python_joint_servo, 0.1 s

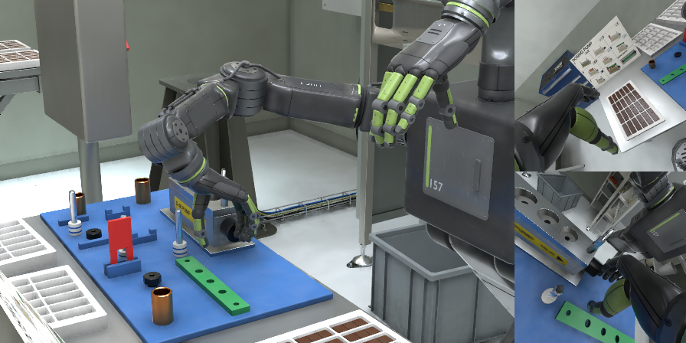R joints 103 29 -105 72 129 -113 -137, 451 -190 63, 0 4 -100, -100 -3 0, 54, tips 15 12 124, 21 81 125, 4 81 125, -13 82 122, -27 83 109. L joints -3 137 47 108 122 -77 47, 372 210 343, 0 0 -100, -100 0 0, 96, tips 15 12 123, 21 -106 124, 4 -106 125, -13 -107 122, -28 -104 102. Torso joints 359. Base. Camera 1031 991 625, -46 -83 -32, -87 49 -1
right.servo_j([1.799, 0.514, -1.828, 1.261, 2.260, -1.965, -2.395])
right.gripper.move(0.054)
right.move_thumb(0.015, 0.012, 0.124)
right.move_index(0.021, 0.081, 0.125)
right.move_middle(0.004, 0.081, 0.125)
right.move_ring(-0.013, 0.082, 0.122)
right.move_little(-0.027, 0.083, 0.109)
left.servo_j([-0.051, 2.395, 0.816, 1.877, 2.133, -1.342, 0.826])
left.gripper.move(0.096)
left.move_thumb(0.015, 0.012, 0.123)
left.move_index(0.021, -0.106, 0.124)
left.move_middle(0.004, -0.106, 0.125)
left.move_ring(-0.013, -0.107, 0.122)
left.move_little(-0.028, -0.104, 0.102)
torso.move(0.359)
base.move(0.000, 0.000, 0.000)

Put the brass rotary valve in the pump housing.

right.servo_j([1.798, 0.525, -1.827, 1.265, 2.253, -1.969, -2.404])
right.move_index(0.022, 0.081, 0.126)
right.move_middle(0.004, 0.081, 0.126)
left.servo_j([-0.051, 2.396, 0.816, 1.877, 2.133, -1.341, 0.826])
